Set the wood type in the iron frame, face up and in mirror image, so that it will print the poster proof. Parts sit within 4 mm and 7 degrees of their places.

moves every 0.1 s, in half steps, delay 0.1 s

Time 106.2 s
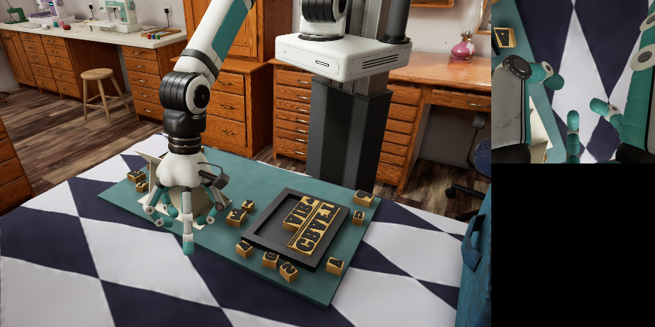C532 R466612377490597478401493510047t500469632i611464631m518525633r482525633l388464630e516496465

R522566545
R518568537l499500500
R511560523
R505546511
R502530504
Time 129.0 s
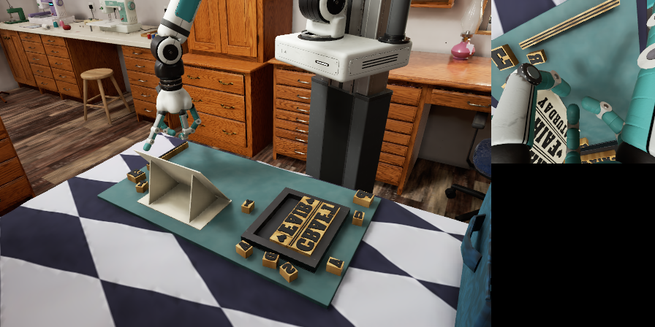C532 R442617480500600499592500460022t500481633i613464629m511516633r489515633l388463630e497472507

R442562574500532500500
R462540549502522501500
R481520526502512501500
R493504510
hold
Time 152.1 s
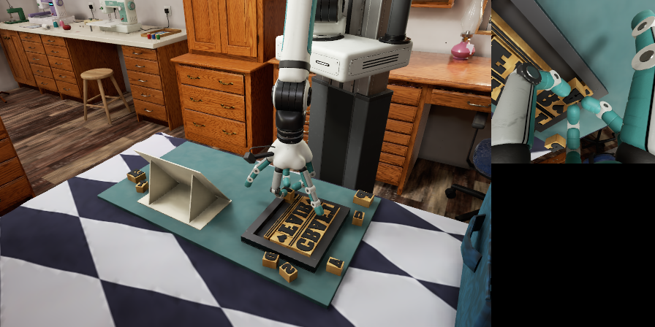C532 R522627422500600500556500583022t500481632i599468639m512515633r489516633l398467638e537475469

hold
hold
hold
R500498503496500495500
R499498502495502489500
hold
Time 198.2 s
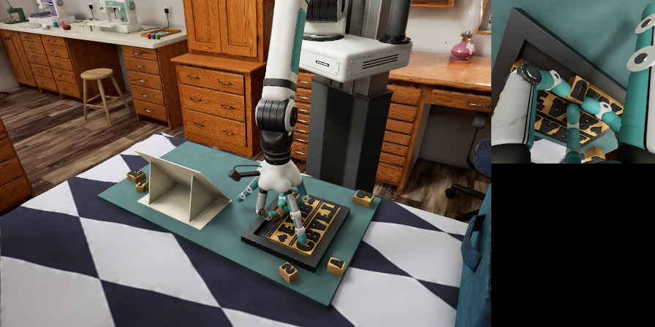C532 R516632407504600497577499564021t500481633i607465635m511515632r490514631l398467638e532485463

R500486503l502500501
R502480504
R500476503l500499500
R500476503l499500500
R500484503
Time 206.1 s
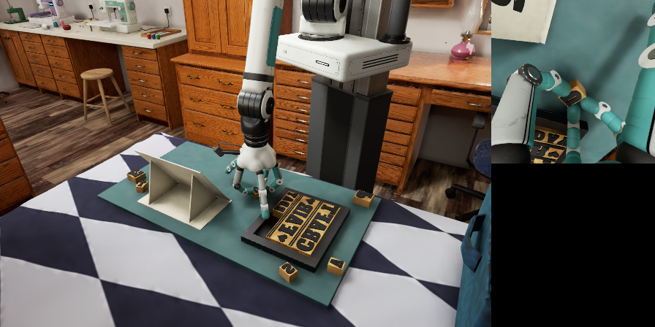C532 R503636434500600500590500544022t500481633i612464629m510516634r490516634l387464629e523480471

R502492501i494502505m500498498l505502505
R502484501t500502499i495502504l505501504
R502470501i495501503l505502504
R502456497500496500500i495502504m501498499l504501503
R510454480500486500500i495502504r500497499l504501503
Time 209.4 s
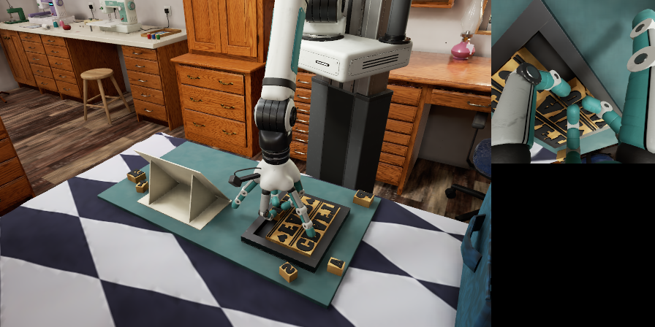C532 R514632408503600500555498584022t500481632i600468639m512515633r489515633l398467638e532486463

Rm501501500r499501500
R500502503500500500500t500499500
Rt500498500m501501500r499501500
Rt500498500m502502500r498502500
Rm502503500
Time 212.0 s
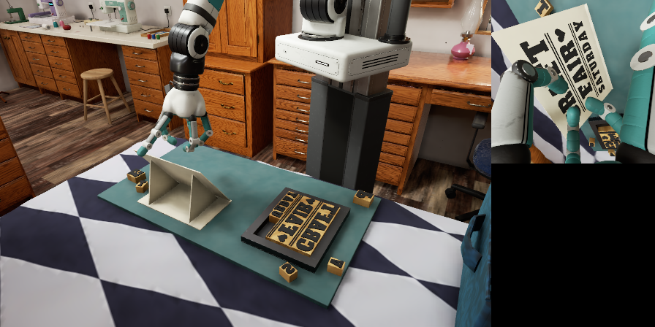C532 R454600436482598489589512457032t500476633i611464630m515520633r486520633l387463629e516465492

R392492538479570502500
R393500539476570503500
R393508539476568503500
R393514537477564501500
R393518529477558501500
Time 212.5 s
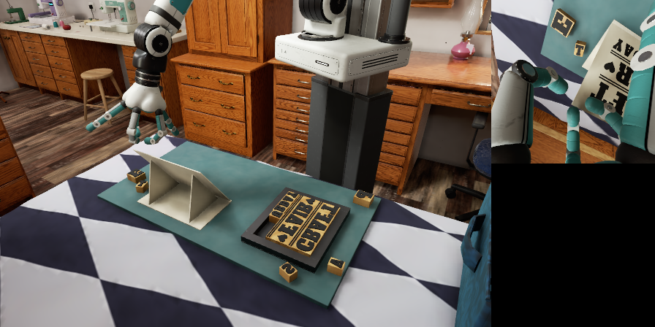C532 R424600445472595484545499411032t500476633i611464630m515520633r486520633l387463629e505470498

R401518518483540500500
R415516508490522500500
R443508504
R469504502499502502500
hold
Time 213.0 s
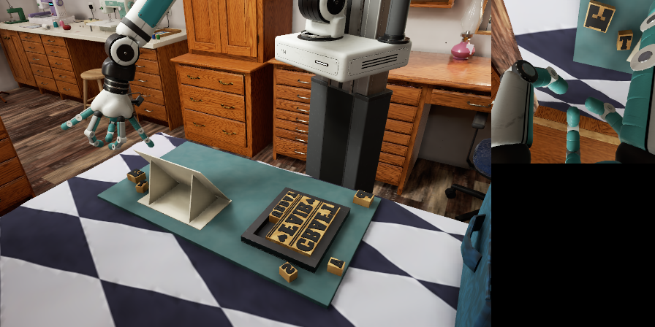C532 R402604449468593482521488403032t500476633i611464630m515520633r486520633l387463629e493482499

hold
R502498501
hold
hold
R502500497
R503506490
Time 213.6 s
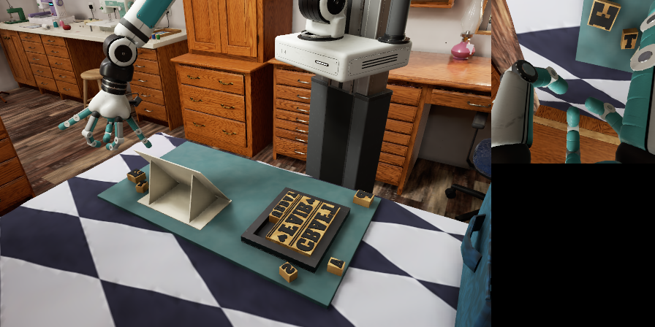C532 R402605448467593482521488403032t500476633i611464630m515520633r486520633l387463629e492483499

R504520471
R504538453
R503556441
R505566437
R505562452
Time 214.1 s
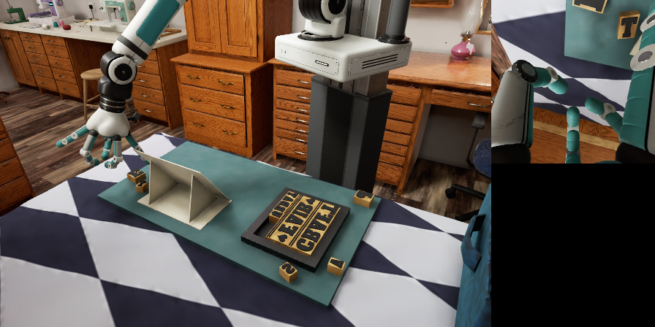C532 R402615437468593482521489403032t500476633i611464630m515520633r486520633l387463629e490491493

R505550469
R502536487
R501526498
R499516502
R500508503
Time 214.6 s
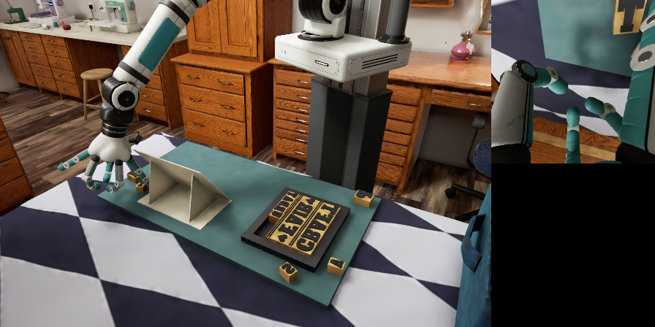C532 R402626431468593482521489403032t500476633i611464630m515520633r486520633l387463629e488504487

R498502503
R494498505
R483498507
R471498509
R464498513
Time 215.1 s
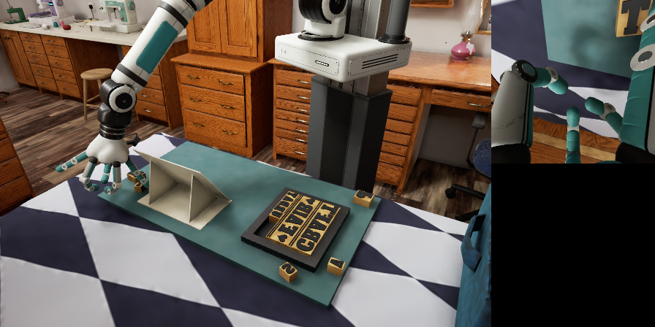C532 R400627431467593482521489403032t500476633i611464630m515520633r486520633l387463629e487505488

R460498515
R462496515
R472498512
R483494507
R494492505
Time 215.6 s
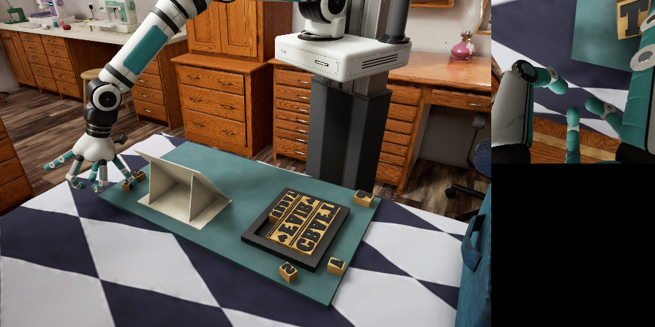C532 R390627434468593482521489403032t500476633i611464630m515520633r486520633l387463629e484512490

R500480503
R504470501
R504472501
R504482501
R507490505503494500500
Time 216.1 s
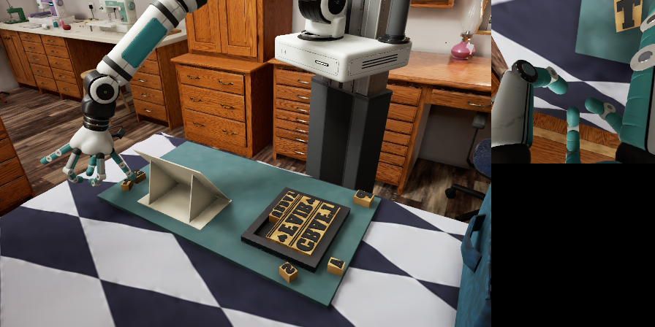C532 R391622434467593482521488403032t500476633i611464630m515520633r486520633l387463629e485508491

R512496511508482499500
R525498523519458494500
R542498535530436489500
R551502539533420484500
R554512541531412480500
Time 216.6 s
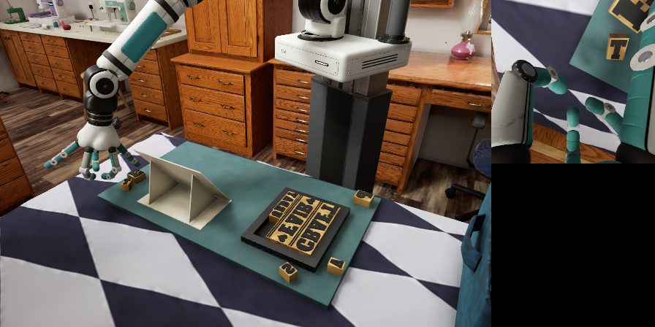C532 R399622440481598489560503420032t500476633i611464630m515520633r486520633l387463629e485505492

R554520541527412480500
R549524538521418481500
R536518528514442483500
R520510517508468489500
R509502509503486495500
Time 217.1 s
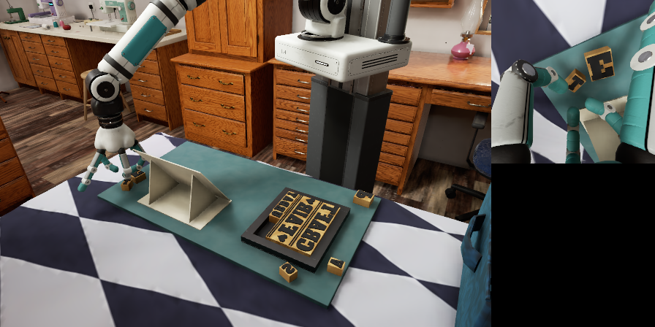C532 R410627449500600500595500469032t500476633i611464630m515520633r486520633l387463629e484508492

hold
hold
hold
R502498501497496500500
R502500501497490500500
R502508501500482500500
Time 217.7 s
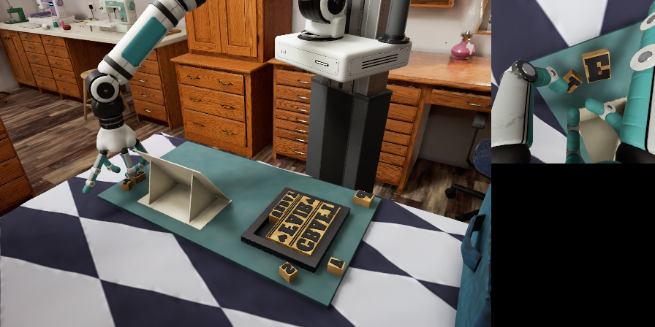C532 R411627449500600500596500474032t500476633i611464630m515520633r486520633l387463629e484508492

R503520500500476500500
R503532500500478500500
R503534500500484500500
R502526501
R502514501t500502500i501500499m499498500r501498500
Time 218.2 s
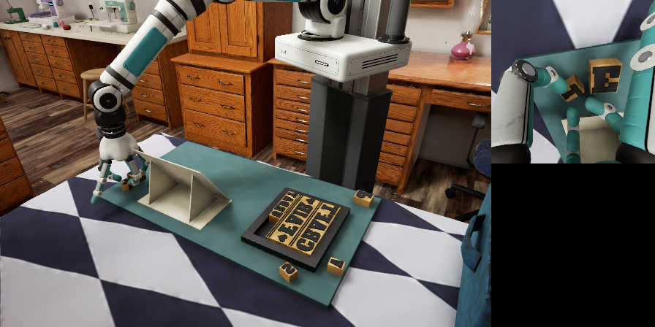C532 R411635448500600500600500490032t500476633i611464630m515520633r486520633l387463629e483513491

R500506503t500505500m496495500r503495500
Rt500508500m495493500r505493500
Rt500505500i502499498m496495500r503495500
Rt500499500m498497499
Rt500501498i501499498m499498497r501498497l501500501
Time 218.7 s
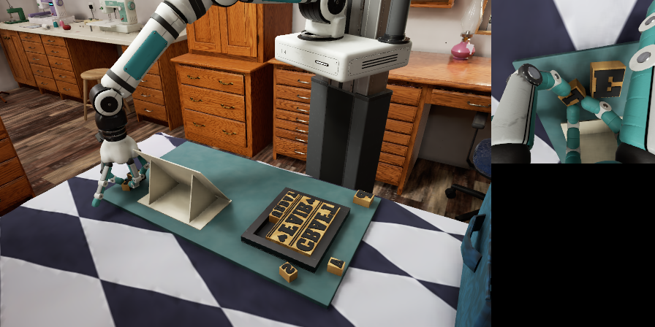C532 R411636448500600500600500490022t500481634i611464631m511516634r489516634l387463629e483514491

Rt500502497i498501501m499498497r501498497l504501503
Rt500504498i497501503m499498498r501498498l505502505
R502492501i498501502l505502504
R502482501i499500501l506502505
R501464506
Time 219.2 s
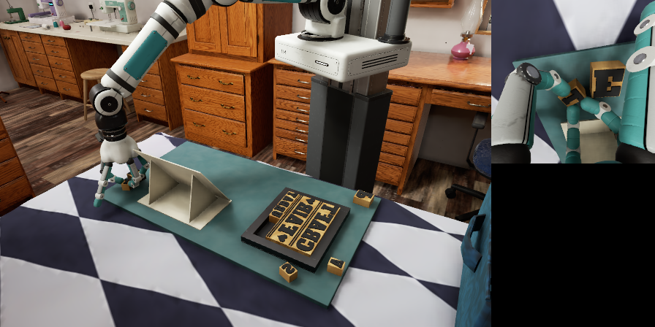C532 R411635448500600500600500490022t500481633i607465635m510515633r489515633l393465634e483513491

R500452514m500497499l505502504
R497450539
R496458564
R498464582500504500500
R509468580500512500500
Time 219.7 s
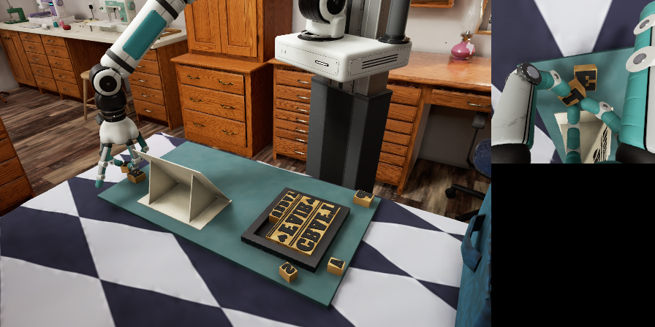C532 R410625457500600500599500490022t500481633i606465635m511515633r490516633l398467638e484503495

R537468548500532500500i499501501r500496498l501500501
R569464507501552498500
R593460473501568498500
R605462457501576498500l498499498
R609470450500580500500l496499497
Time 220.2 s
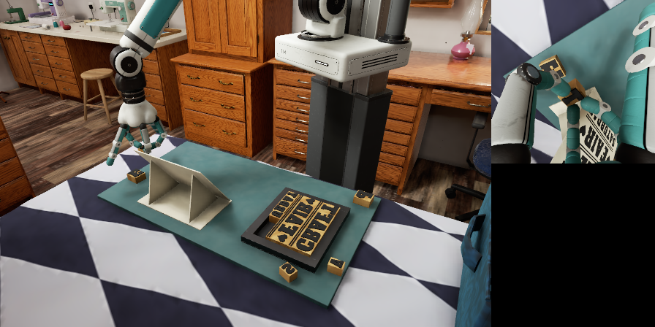C532 R429615461500600500583500444021t500481633i605466636m511515633r489515633l398467639e493482498

R608478449500580500500
R608486449501580498500l500500499
R608494452500580497500l500500499
R608500452498580499500l501500500
R608504452498580499500l504501502
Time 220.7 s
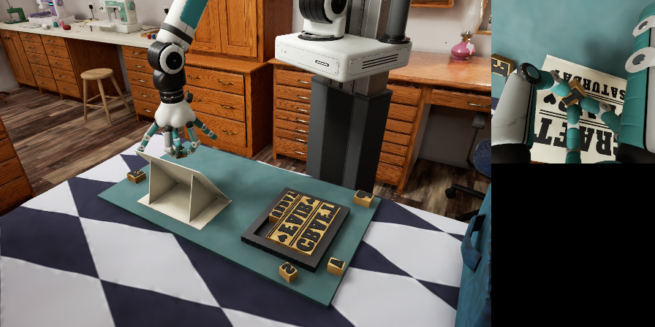C532 R454612448500600500530500405021t500481633i605466636m511515633r489515633l397466637e505473493

R608514452501580498500
R606524451501580498500
R603530448498574499500
R601530444498566499500
R591528435498546499500
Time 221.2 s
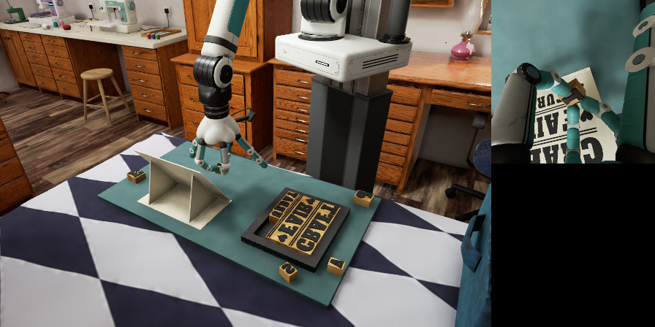C532 R483618434500600500462500408021t500481633i605466636m511515633r489515633l400468639e517472483

R580524422498526499500
R573522412498512499500
R569522410
R562520416
R554518428
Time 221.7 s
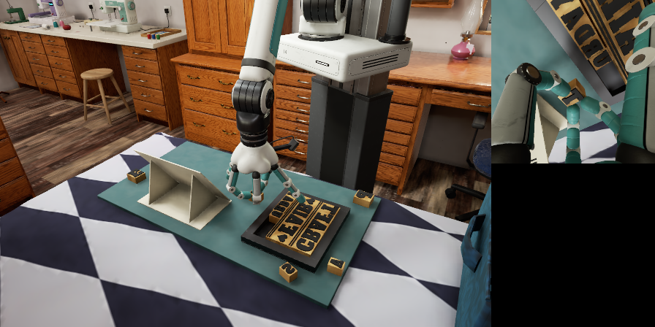C532 R503625411500600501446501416022t500481633i605466636m511515633r489515633l400468639e527480469

R536510452
R520504475
R507500493
hold
hold
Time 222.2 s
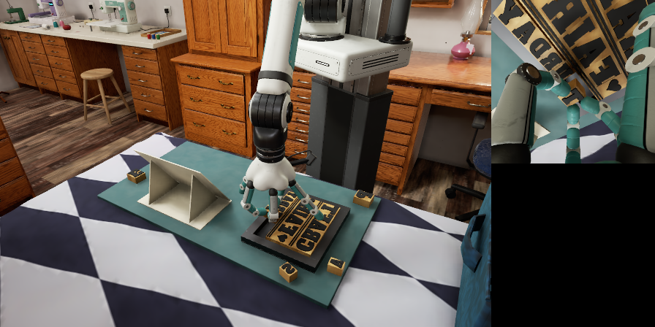C532 R510627402500600500446500416022t500481633i605466636m511515633r489515633l400468639e532486463

R499500502
R499506502500500497500
R500512503501500496500
R499514504
R502508504
R505502503
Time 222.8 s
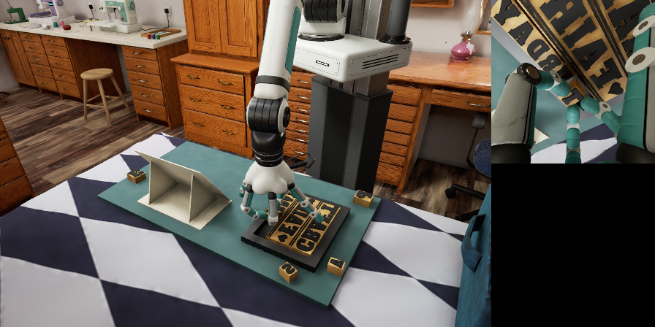C532 R510630402502600501446502416022t500481633i605466636m511515633r489515633l400468639e531488462

R507500505
R505498503
R503500502
R502502504
R500508503
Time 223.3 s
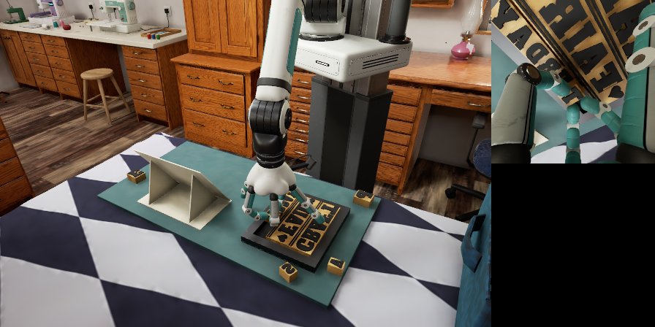C532 R511631402502600500446502416021t500481633i605466636m511515633r489515633l400468639e531488462

R500510503m501498499r500498499
R500510503t500501500m500499500r500499500
R500506503t500499500m500501500r499500500
Rr499501500
R500500503t500498500m501501500
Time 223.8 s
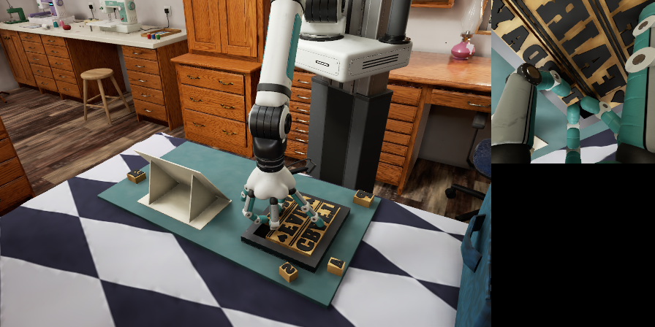C532 R511633402502600500446502416022t500481633i605466636m511516633r489515633l400468639e531490461

Rt500498500m501501500r499501500
Rt500496500m502503500r498502500
Rt500496500r498502500
Rm502502500
Rr499501500
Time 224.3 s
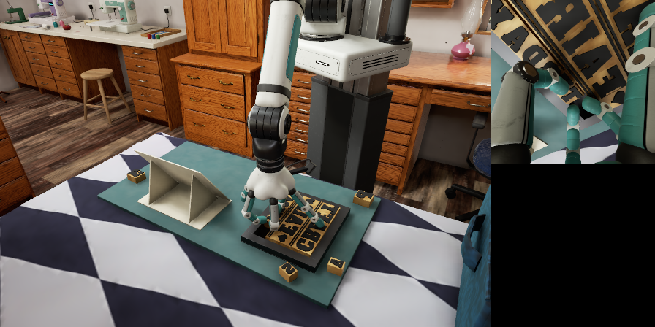C532 R511633402503600500446502416029t500476633i605466636m512518633r487518633l400468639e531490461

R500494503t500499500m502502500r499502500
R500488503
R502478501500498500500l499500500
R503468500500492500500i504499497l493498496
R509468494497476500500i505498496l492497494
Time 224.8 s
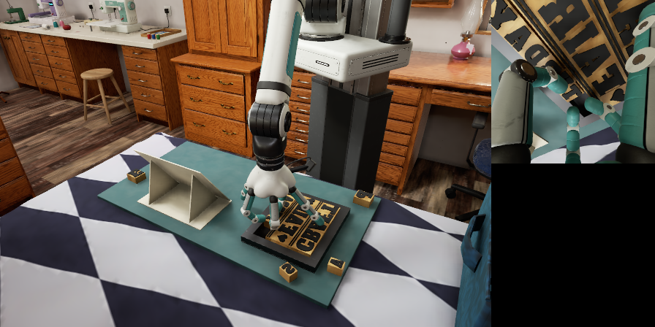C532 R511630402503600500447502415033t500475633i605466636m514520633r486519633l400467639e531487462

R517474487497454500500l491497493
R523480477499434502500i504498496l493498494
R529486474499420502500t500501500i504499496
R530490472497412500500i503499497l497499497
R531492470496410502500
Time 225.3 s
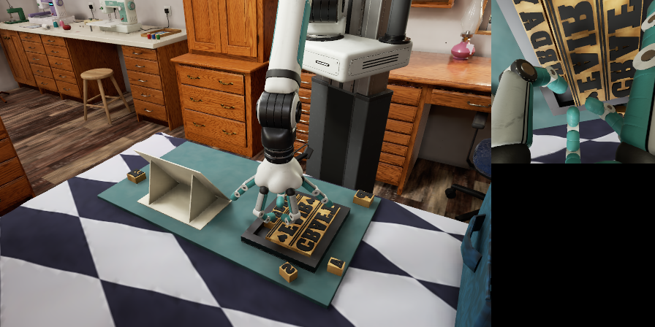C532 R516625397502600500498500400033t500475633i611464631m514520633r486520633l389464631e535486462

R531494470496410502500
R531496470498410503500
R530498472499410502500
R531498470499410502500
R531498470498410503500
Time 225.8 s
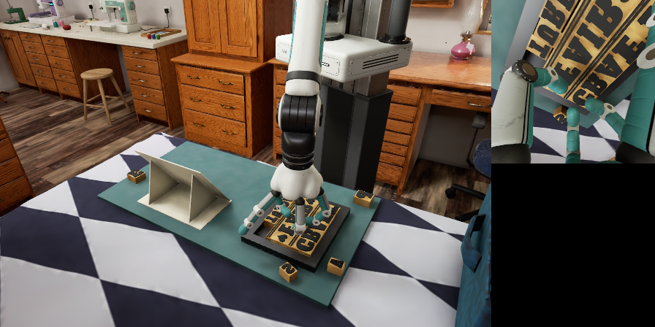C532 R523625389501600499567499426032t500476633i612464629m514520633r486520633l388463629e539489459

R531498470498410503500
R531498473498410503500
R530498472499410502500
R531496470499410502500
R531498470498410503500
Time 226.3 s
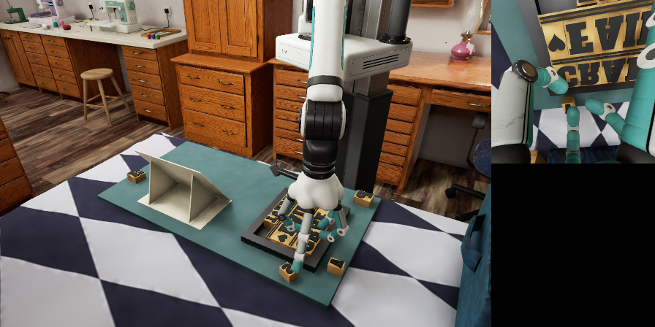C532 R531625381499600498600501499032t500476633i612464629m514520633r486520633l388463629e544493456

R531502473499410504500
R530506472499412504500
R527508473499420504500
R523506477499430504500
R517504487499452502500
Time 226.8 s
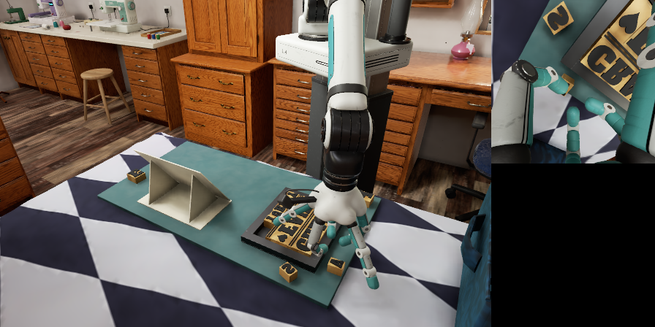C532 R539626372498600497570504572032t500476633i612464629m514520633r486520633l388463629e549498453

R509500494500474500500
R503498500500490500500
R502498501
hold
hold
R500504503500500500500
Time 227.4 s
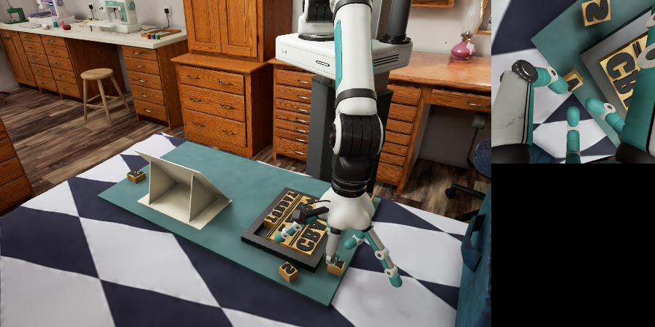C532 R541627370498600497550504586032t500476633i612464629m514520633r486520633l388463629e550501452

R502514501501498498500
R503528502505498496500
R502536501505498496500
R502532501504500498500
R502518501t500502500m499498500r501498500
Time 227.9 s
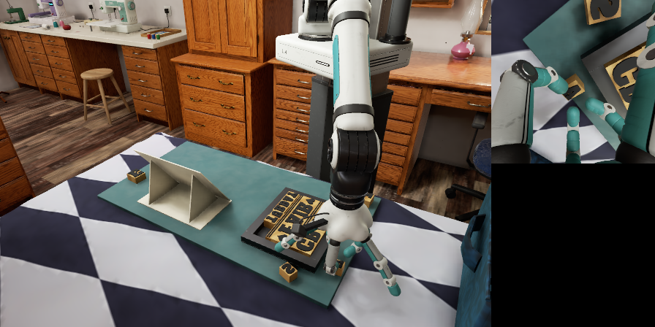C532 R541634370500600500549500587032t500476633i612464629m514520633r486520633l388463629e549507450

R502506504t500505500m497495500r503495500
R500502503t500508500m495493500r505493500
Rt500505500m497495499r503495499
R500498503t500502500m497495499r501499499
Rt500501499i499500501m499498498r501497498l500500501
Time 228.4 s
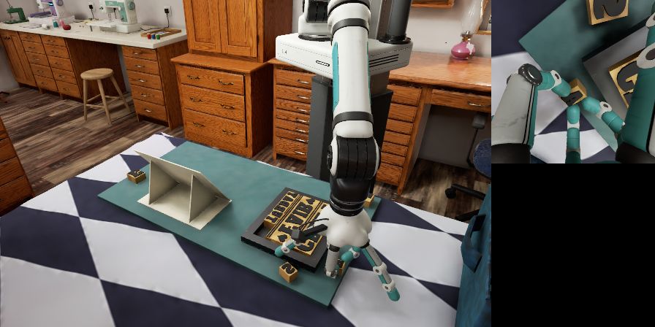C532 R542636370500600500550500587022t500481633i612464629m511516634r489516634l388463629e549509449

Rt500502497i495502504m499497497r502497497l503501503
Rt500502498i494502505l505502504
R500492503i494502505r501497498l506502505
R500482503i495502504m499498499l506502505
R500466503500502500500i495502504
R497454505500508500500i494502504l505502504
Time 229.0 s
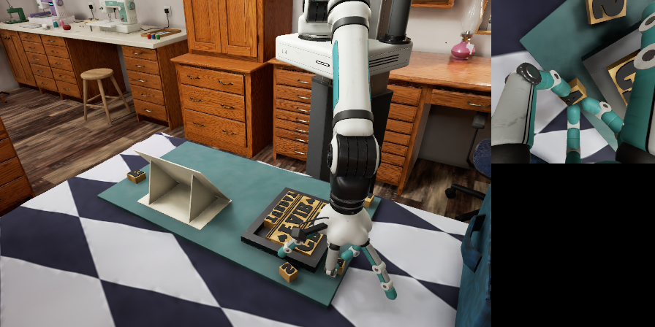C532 R542634370500600500550500587022t500481632i605466635m511515633r489515633l394466635e549507450

R490454510500526500500m500498499l506502504
R483464517500546500500
R474476523500566500500
R469482527500580500500
R467490528500588500500
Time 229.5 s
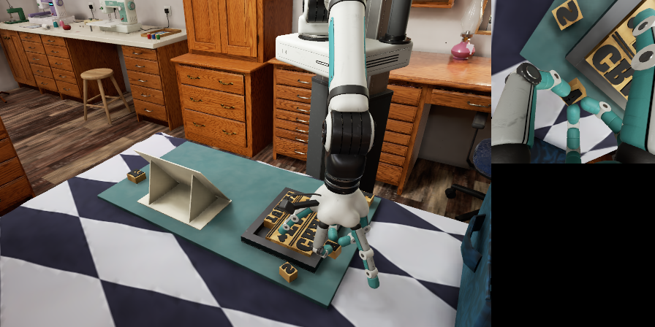C532 R537625373500600500579500561021t500481633i600468639m510515633r490515633l400468639e547498453

R467494528500590500500
R465496529502590501500t500503498i499500501r499497499
R465496529502590501500
R466498530500590500500
R467498528500590500500
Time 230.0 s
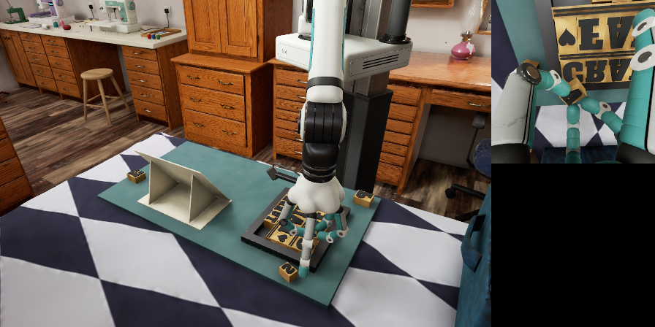C532 R529624380500600500600500491021t500481633i600468639m510515633r489515633l400468639e543494456

R466498530500590500500
R465500529500590500500
R466498530500590500500
R466498530502590501500m501497499
R467498528500590500500
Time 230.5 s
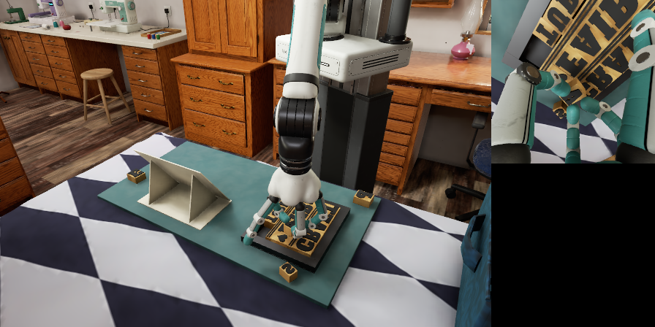C532 R520624387500600500560500420021t500481633i599468640m510515633r489515633l400468639e538491458

R467502528500590500500
R465502529500590500500
R465506529502588501500
R469508527499582502500
R474508523499570502500
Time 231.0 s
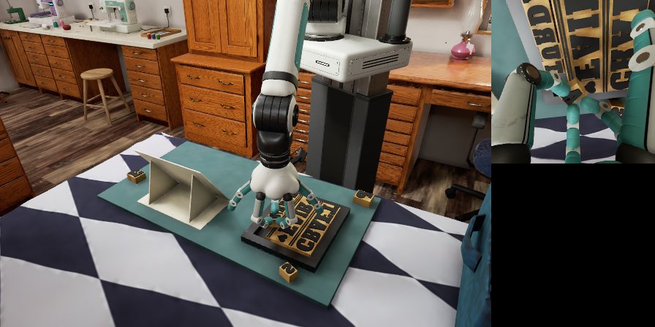C532 R510625394500600500482500402021t500481633i599468640m511515633r489515633l400468639e533489461

R483504517500548500500
R491500509500526500500
R498500506500510500500
R500498503
R500498503500500500500
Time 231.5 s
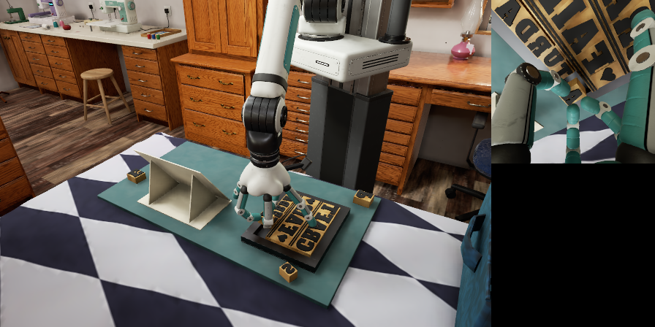C532 R506627397500600500446500416021t500481633i599468640m511515633r489515633l400468639e530489462

hold
hold
R500496503501500498500
R499498502501502496500
R499502502503502492500
R498506503505500489500
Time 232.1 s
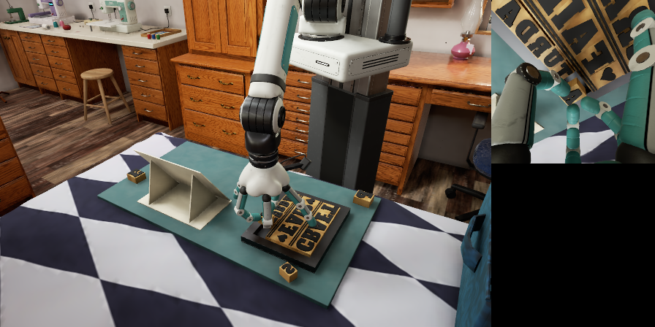C532 R506627397502600501446502416021t500481633i599468640m511515633r489515633l400468639e530489462

R499510502
R500512503502500497500
R503508502
R505504503
R507500505
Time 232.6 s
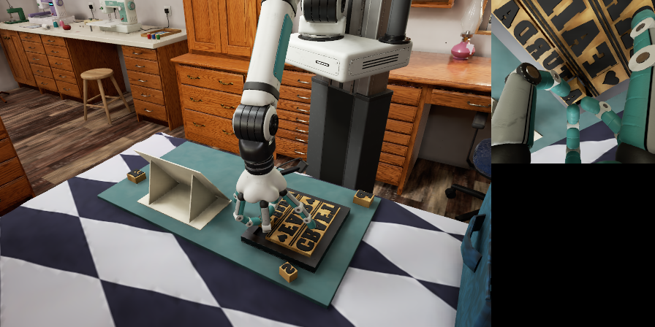C532 R506630397507600504446507416021t500481633i599468640m511515633r489515633l400468639e528493460

R507498505
R503500502
R502502501
R500508503
R500512503m501498500r499498500
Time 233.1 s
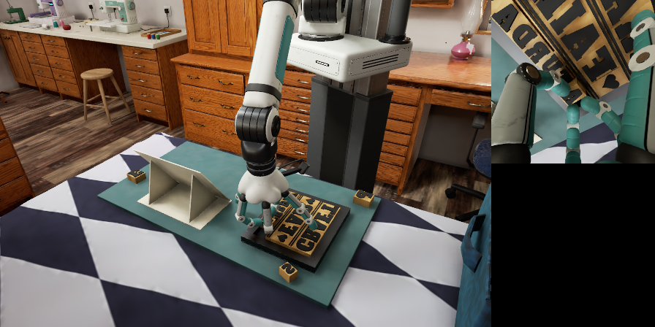C532 R507631398507600504446507416021t500481633i599468640m511515633r489515633l400468639e528493460

R500512503t500501499m500499500r500499500
R500508503t500499500m500501500r500501500
hold
Rt500498500m501501499r499501499
Rt500498500m501502500r499502500
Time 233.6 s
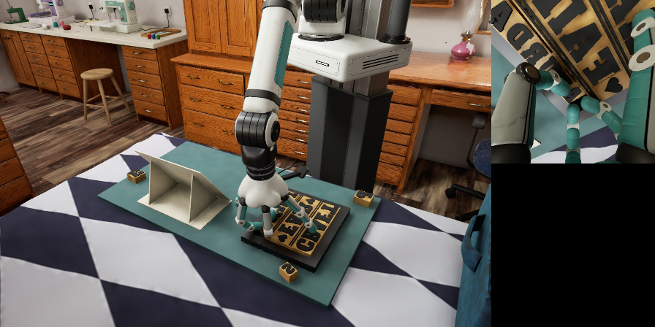C532 R507633398507600504446507416024t500479633i600468639m511516633r489516633l400468639e528495459

Rt500497500m502503500r498503500
Rt500498500
hold
R500498503m501501500r499501500
R500494503t500499500m501501500r499501500
R500488503
